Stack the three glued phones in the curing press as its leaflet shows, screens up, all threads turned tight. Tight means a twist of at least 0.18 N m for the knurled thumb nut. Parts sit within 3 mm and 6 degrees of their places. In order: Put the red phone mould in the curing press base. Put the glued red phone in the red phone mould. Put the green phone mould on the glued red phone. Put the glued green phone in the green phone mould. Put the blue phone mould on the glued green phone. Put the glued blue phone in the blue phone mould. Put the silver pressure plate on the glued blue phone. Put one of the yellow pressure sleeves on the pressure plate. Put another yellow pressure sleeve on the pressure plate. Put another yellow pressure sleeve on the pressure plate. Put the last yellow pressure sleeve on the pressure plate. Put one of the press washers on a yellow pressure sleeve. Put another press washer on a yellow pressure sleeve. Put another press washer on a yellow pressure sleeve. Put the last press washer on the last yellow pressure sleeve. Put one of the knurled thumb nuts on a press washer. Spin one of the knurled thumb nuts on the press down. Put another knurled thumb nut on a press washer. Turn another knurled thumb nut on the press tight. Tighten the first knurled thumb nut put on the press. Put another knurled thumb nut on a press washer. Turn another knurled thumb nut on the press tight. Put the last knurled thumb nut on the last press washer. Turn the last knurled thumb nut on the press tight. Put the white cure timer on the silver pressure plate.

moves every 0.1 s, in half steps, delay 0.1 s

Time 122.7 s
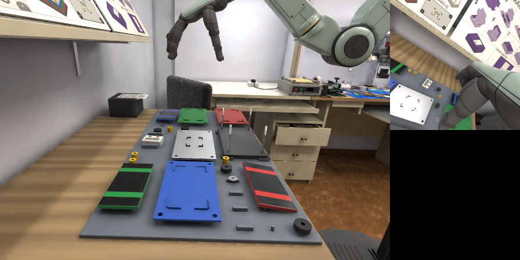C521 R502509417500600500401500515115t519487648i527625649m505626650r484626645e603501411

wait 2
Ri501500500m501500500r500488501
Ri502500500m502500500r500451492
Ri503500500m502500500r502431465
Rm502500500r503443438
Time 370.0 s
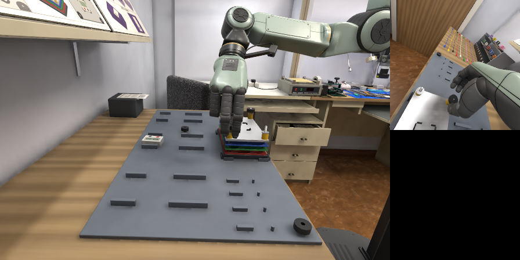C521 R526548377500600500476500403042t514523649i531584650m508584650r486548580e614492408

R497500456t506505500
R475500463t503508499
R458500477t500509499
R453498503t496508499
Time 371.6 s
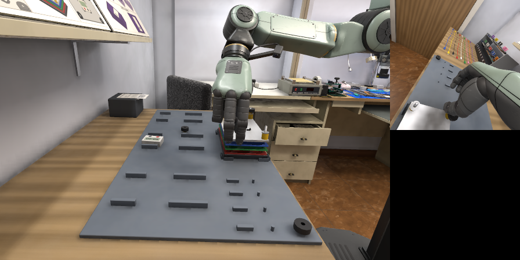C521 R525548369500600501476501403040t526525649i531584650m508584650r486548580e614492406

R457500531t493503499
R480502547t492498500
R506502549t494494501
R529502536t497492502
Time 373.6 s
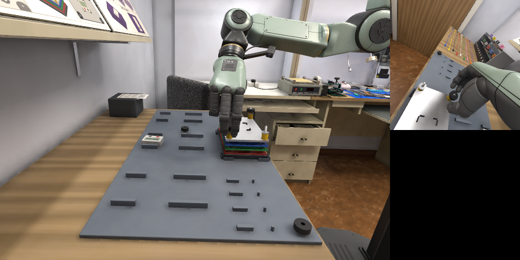C521 R525548381499600500476500403038t517527648i531584650m508584650r486548580e613492409

Rt502502500
hold
hold
R503496503t500504500i500495500m500496500
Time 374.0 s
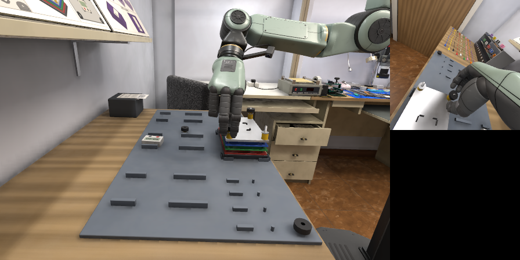C521 R525549381500600500476500403037t519528649i531584650m508584650r486548580e613492409

R502494504t500508500i500491500m500493500
R499498504t500510500i500489500m500490500
Rt500511500m500489500
Rt500504500i499498499m500494500
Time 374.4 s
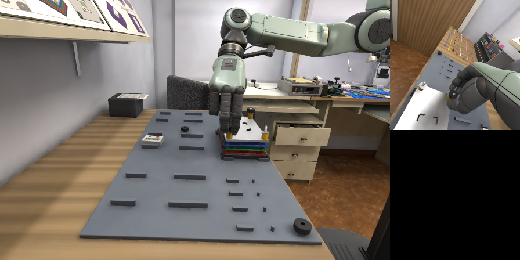C521 R525548381500600500476500403020t519537649i532575651m508575650r486548580e613492409

R501498501t501506498i498493498m500497498
R501500501t502520493i498486496m499491495r500500497
R500502500500502500500t504531487i497480493m499485492r500500496
R500500500500516500500t505537483i496478491m499482491
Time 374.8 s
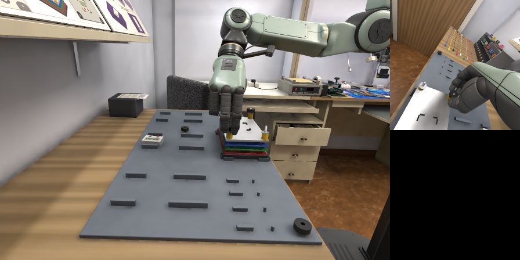C521 R525548381500600500476500403016t519539649i531574651m508573650r486548579e613492409

R500500500500532500500t505530487i496482493m499486493r500500497
R500500500500552500500t504525491i497484495m499488495r500500497
R500500500501568501500r500500497
R501500501501570501500t505529489i497483494m500487494r500501497
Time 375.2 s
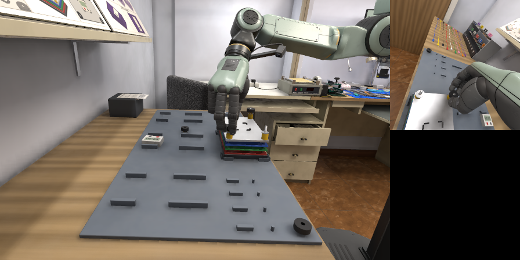C521 R525548381501600500448501415015t518539648i532573651m507572649r486549574e620494409

R501500501500564503500t505533486i496481492m500485493r500501497
R500500500500560503500t506535485i496479492m499484492r500501497
R500500500500558500500r500501497
R500500500500556500500
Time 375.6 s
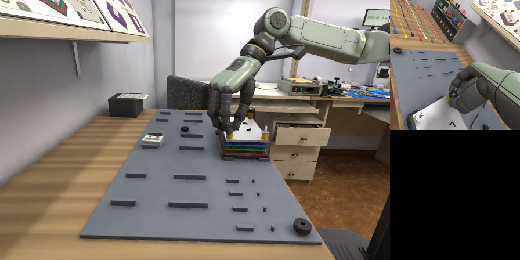C521 R525548381500600500414500450014t518540648i532572650m507572649r486550570e633497407

R500500500501556501500t506533486i495482493m500485493r500501498
R500498500501556501500t505527489i495485494m500488494r500502498
R500498500500554500500t505531488i495483494m500487494
R499500501500554500500t505534485i496480492m500485493r500501500
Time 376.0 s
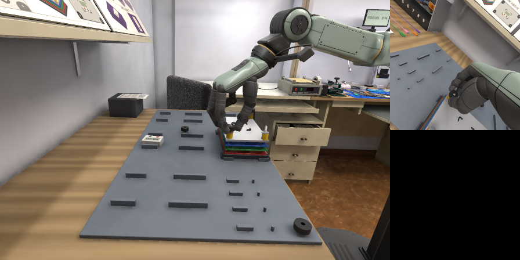C521 R525548381500600500401500490014t519540648i531573650m507572649r486552567e639498406

R499500501500556500500t505535485
R500498500500558500500
R500498500501558499500t505534485
R499500499501562499500
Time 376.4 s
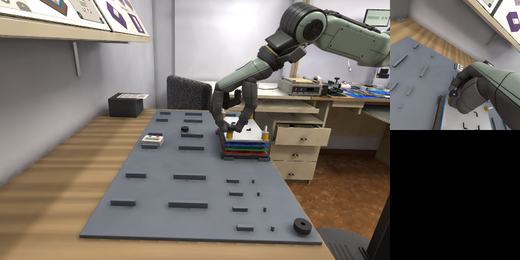C521 R526548381500600500405500532013t519540648i532572650m508572649r486552567e638498404

R497500500500566500500t504533486i495481492
R499498501500570500500
R499498501501576499500
R499500501500580497500
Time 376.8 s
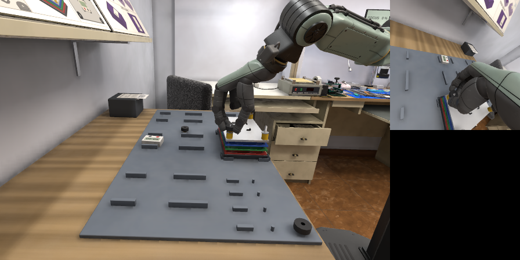C521 R525548381499600500433500575014t519539648i531573650m508572649r486552567e629496398

R500498500500582497500
R500498500501578499500t503524491i498486495m500490495
R499498501501546499500t501507498i499496499m500497499
Rt500499500i499500500m500501500
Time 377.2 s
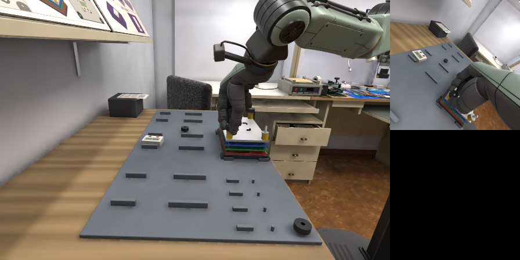C521 R525548381499600500481499598014t519539648i531573650m508572649r486552567e613490389

R501498501499502499500i499501500
Rt501500500i500501500
Rm500501500
Rt501498499i500503499m500503499
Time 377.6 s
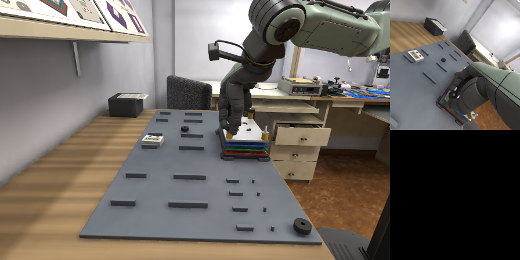C521 R525548381500600500487500599019t519536649i531575651m508574650r486552567e611489388

Rt501496499i499506499m500506499r500498504
Rt501496500m500505500r500499506
Rt500498501i500502500m500502501r500499506
Rt500500501r500499506
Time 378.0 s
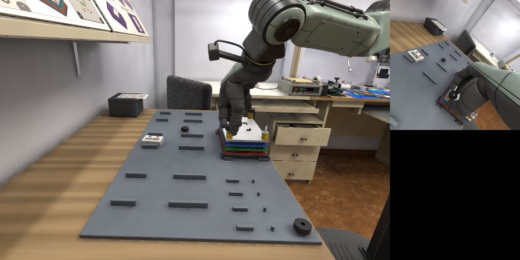C521 R525548381500600500487500599028t520532648i530580650m508579649r486551572e611489388

Ri500499500r500498505
R500498500r500498505
R500500500
hold
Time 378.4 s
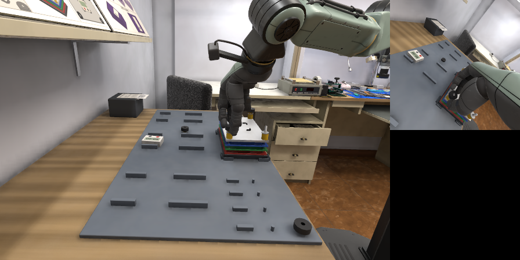C521 R525548381500600500487500599028t520533649i531580650m508579650r486548579e611489388

hold
R500500500500498500500
R500500500500484500500
R500500500500466500500
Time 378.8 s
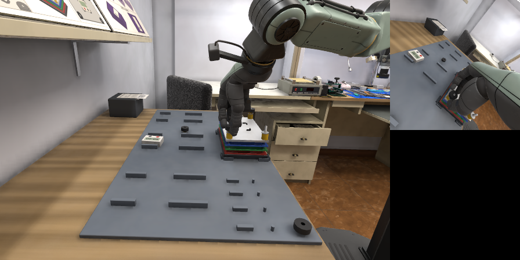C521 R525548381500600500486500599027t520533649i531580650m508579650r486548580e611489389

R501500501500444500500
R501500501499426501500
R501500501499420501500
R501498501500424500500
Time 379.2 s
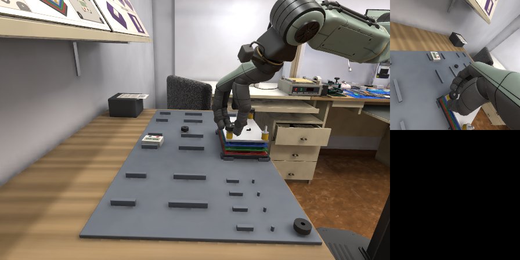C521 R525548381501600500442500582027t520533649i531580650m508579650r486548580e622494394

R501500501499428501500
R499502501499432501500
R500500500500438503500
R501500501499440501500
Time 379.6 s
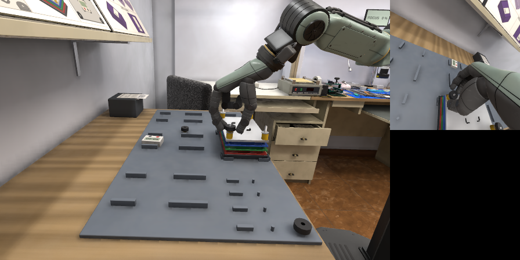C521 R525548381501600501408500540027t520533649i531580650m508579650r486548580e634497402

R501500501499442501500
R499500501499446501500
R500500500500446500500
R500500500500446500500
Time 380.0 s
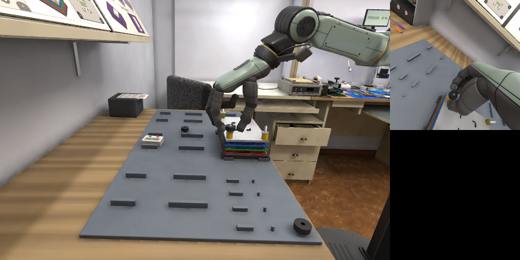C521 R525548381500600501400500498027t520533649i531579650m508579650r486548580e639498405

R499500501499446501500
R499500501499446499500
R500500500499446499500
R499500501500444500500
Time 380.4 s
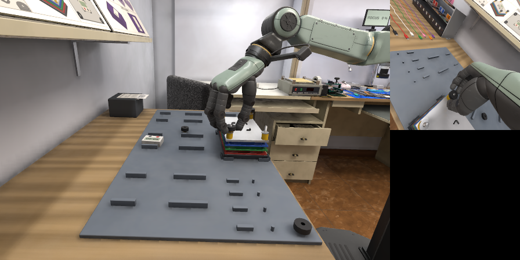C521 R525548381500600500410500457027t520533649i531579650m508579650r486548580e637498407

R499500501500440500500
R500500500500438500500
R500500500500434500500
R499500501500428497500
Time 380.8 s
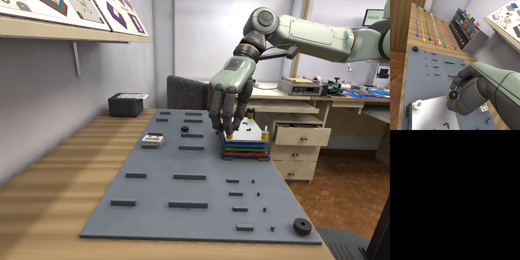C521 R525548381499600500438500421027t520533649i531579650m508579650r486548580e628496408

R499500501500428497500t500502500m501499500
R499498501500452500500t500505500i500496500m501496500
Rt500505500i500493500m500495500
R503500500501498499500t500505500i500491500m500495500
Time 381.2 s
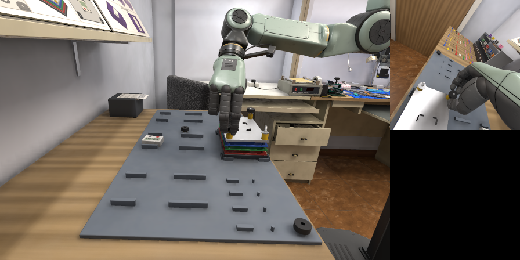C521 R525548381499600500476500403022t520536649i531577650m509576650r486548580e614492409

Rt500499500i500496500m500495500
Rt501513496i499496498m500494497r500500499
R501500501t503528490i498490496m499488494r500500497
R501500501t505540482i497483493m499483491r500500496
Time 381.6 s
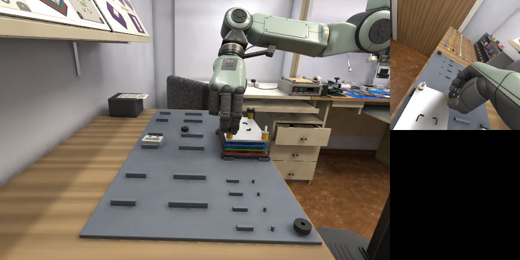C521 R525548381499600500476500403017t520537649i531574650m508573650r486548579e613492409

Rt504533487i498486495m499486493r500500496
Rt504534486i497483494m499484493r500500497
R501500499t504537484i497481493m499482492r500500497
Ri497482493r500501497
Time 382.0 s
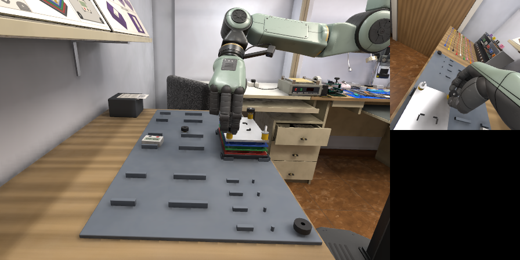C521 R525548381499600500476500403015t520540648i531573650m508573649r486548574e614492409

Rr500501497
Rr500501497
R501500499500514500500
R501500499500530500500r500501497
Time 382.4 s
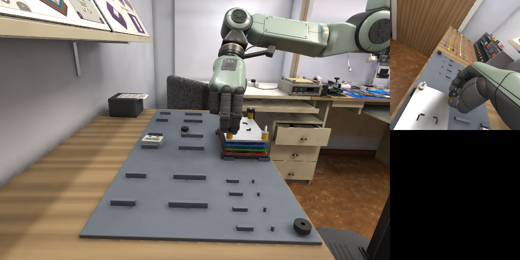C521 R525548381499600500476500403014t520540648i532573649m508573649r486549571e614492409

R501500499500540500500
R500500500500546500500
R500500500500548500500t508537483m498482491r500501499
R500500500500548500500t510535485i496485494m498483492
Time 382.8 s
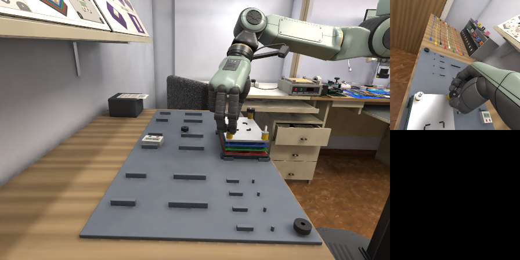C521 R525548381500600500445500416013t516540648i532572649m509573650r486551568e622495409

R500500500500548500500t509528489i497488496m499486494r500501499
R499500499500550503500
R499500499500550503500t508530488i497486495m500486493
R500500500500498500500t508534486i497484494m500484493
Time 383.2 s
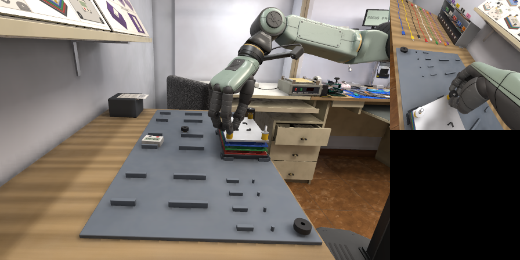C521 R525548381500600500418500442014t518540648i531573649m508573649r486552567e632497407

hold
Rm499484492r500500501
hold
hold
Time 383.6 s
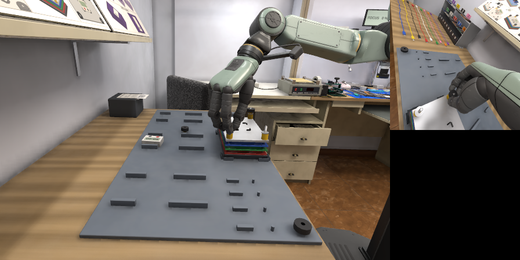C521 R525548382500600500422500438013t520540648i532573650m507572649r486552567e632497407

R501500499500516500500
R500500500500530500500t507536484i496482493m500484492
R500500500500536500500
R500500497500534500500
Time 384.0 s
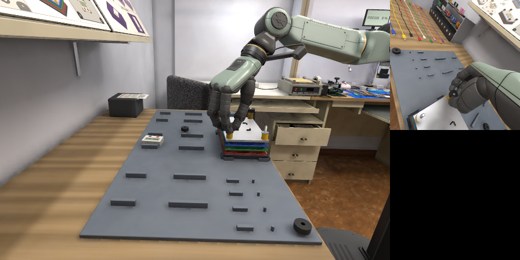C521 R525548381500600500414500450013t519540648i532573649m507572649r486552568e634497407

R499500499501522501500
hold
hold
R500500500500514500500
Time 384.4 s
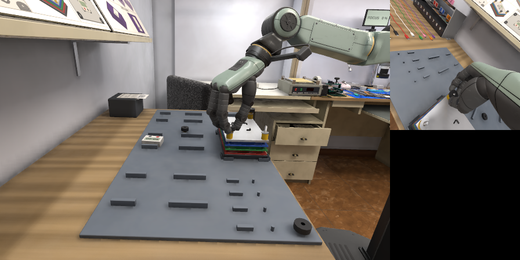C521 R525548381500600500408500462013t518540648i532573649m507572649r486552568e637498407

R500500500500532500500
R499500499500542500500
R499500499500546500500t509536483i496481492
R500500500500548500500
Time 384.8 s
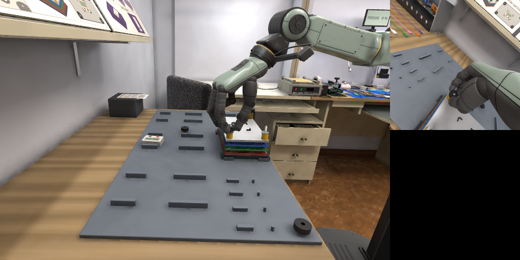C521 R526548381500600500402500481013t518540648i532573649m507572649r486552568e639498406

R499500499500550500500
R499500499501550499500
R499500499503550500500
R499500499501550501500
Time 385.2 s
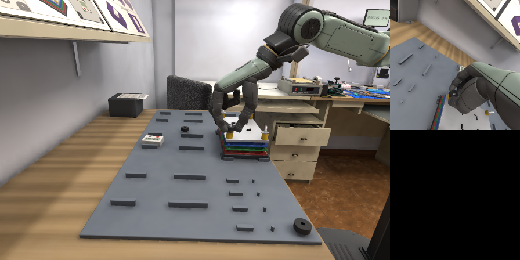C521 R526548381500600500402500518013t519540648i532573649m507571649r486552568e638498404

R499500499500548500500
R499500499501548499500
R499500499501550499500
R499498499499550499500
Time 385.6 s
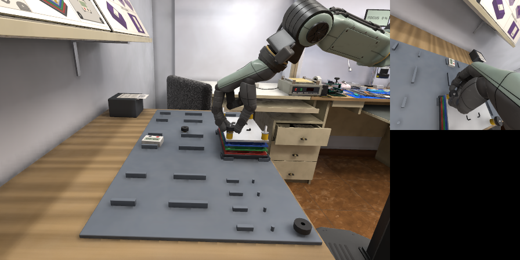C521 R526548381499600500418499557013t519540648i532573649m507572649r486552568e634497401

R499498499499550499500
R500500500501550499500
R499500499501548499500
R497498500500548497500t508536484i496480491
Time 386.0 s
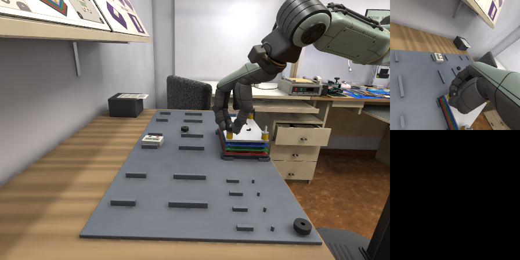C521 R526548380499600500444499583013t519541648i532573649m507572649r486552568e625495396

R499498501500550497500
R499498501500550497500
R500498500500546500500
R500498500500530500500
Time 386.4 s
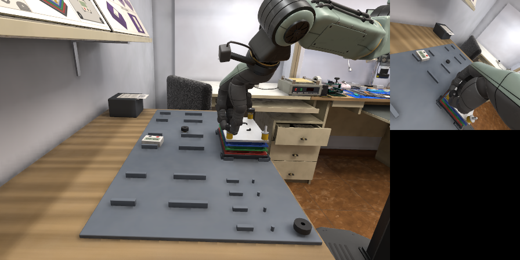C521 R525548380500600500478499598013t519540648i532572649m507572649r486552568e615491390

hold
hold
Rt507528489i496485494m500488494
Rt502510497i498495498m500496498
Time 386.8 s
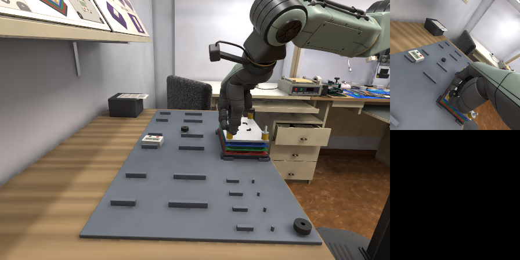C521 R525548380500600501487499599013t519540648i532573649m507572649r486552568e611489388

Rt499500500i501500500m500501500
Rt500499500i501500500
hold
Rt500500499i499501500m500500499
Rt500498500i499503500m500503500
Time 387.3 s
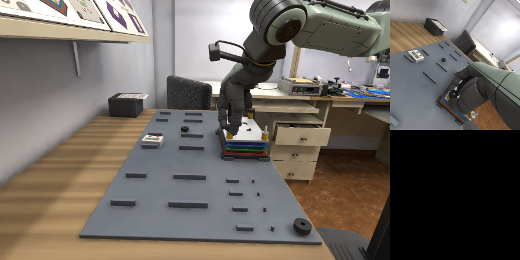C521 R525548380500600500487499599018t518538648i532574649m507574649r486552568e611489388

Rt501495500i499506500m500506500r500499503
Ri499506500m501506500r500499506
Ri499503500m501503500r500499506
Ri500500501m501500501r500499506
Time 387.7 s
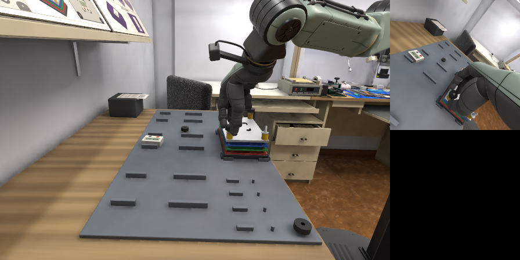C521 R525548380500600501487499599028t519533648i531581649m507580649r486551572e611489388

Rt500500501i500498501r500499505
R500498500i500498500r500498505
R500500500
R500502500500498500500
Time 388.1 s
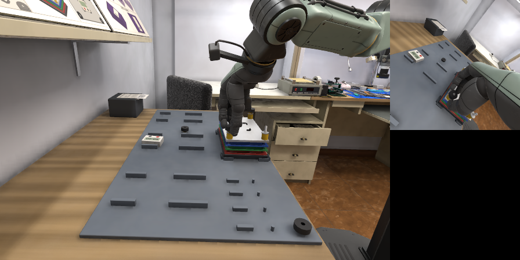C521 R525548380500600500487499599028t519533649i531579650m508579650r486549579e611489388

R500502500500484500500
R501500501500466500500
R501500501500444500500
R501500501500426500500
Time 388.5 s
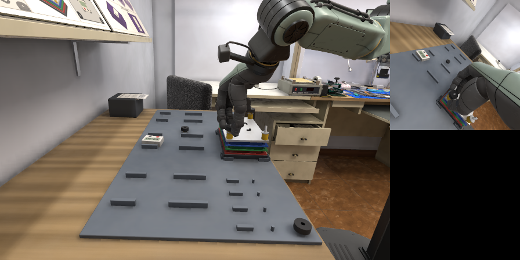C521 R525548380500600500469500595027t519533649i531579650m508579650r486548580e615490390

R501500501500420500500
R500500503499424501500
R500500503499428501500
R501500501499432501500
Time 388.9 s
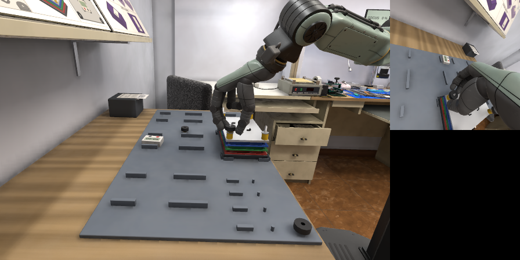C521 R525548381500600501421500562027t519533649i531579650m508579650r486548580e629496398

R500500500499438501500
R500500500499440501500
R499500501499442501500
R499500501500446500500
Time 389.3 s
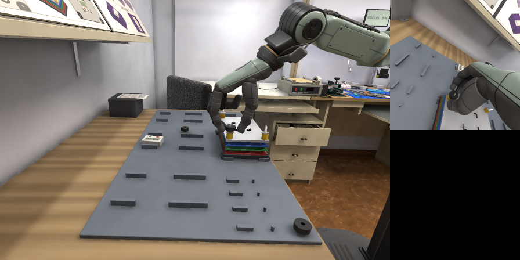C521 R525548381500600501402500518027t519533649i531579650m508579650r486548580e637498404

R500500500499446499500
R500500500497446500500
R500500503499446501500
R500500503500446500500
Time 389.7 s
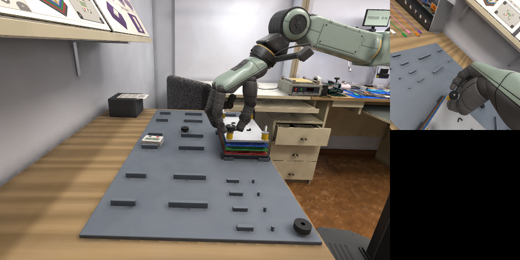C521 R525548381500600500403500477027t519533649i531579650m508579650r486548580e638498406

R499500501499446499500
R497500500499444499500
R499500501500440500500
R500500500500438500500
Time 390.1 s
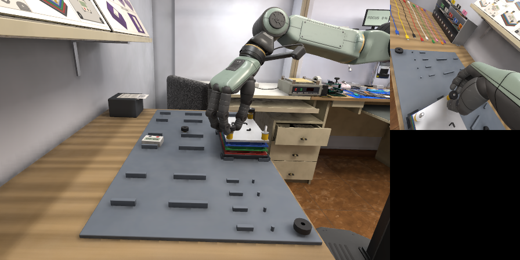C521 R525548381500600500418500443027t519533649i531579650m508579650r486548580e633497407

R500500500500434500500
R499500501499428499500
R497500500500428497500t500502500i500499500m500498500
R499498501501452499500t500506500i500496500m500495500
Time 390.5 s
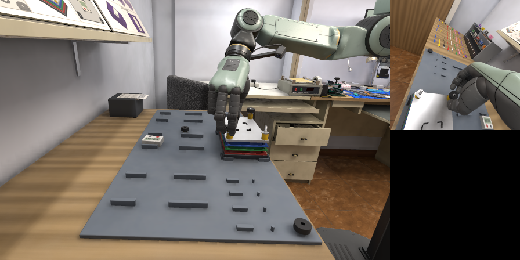C521 R525548381499600500456499410027t519533649i531579650m508579650r486548580e620494409

Ri500492500m500495500
Rt500506500i500495500m500494500
R501500499t500500499i500501500m500494500
Rt502515496i499494498m500494498r500500499
